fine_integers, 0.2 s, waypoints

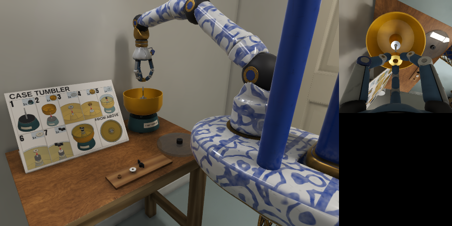R 669 -21 268, -1 -1 -100, -98 20 0, 23, tips 0 -20 145, 17 10 146, -17 10 146. Base. Camera -223 613 510, 68 -63 -36, -67 -74 3
66858,-2127,26774,19827,-24241,49,2349,0,-1952,14525,1724,983,14555,-1708,1014,14572,0,0,0

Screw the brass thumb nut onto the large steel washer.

66838,-2108,26779,19831,-24243,55,905,0,425,13230,-1271,-726,12357,1290,-834,12323,-16,11,0
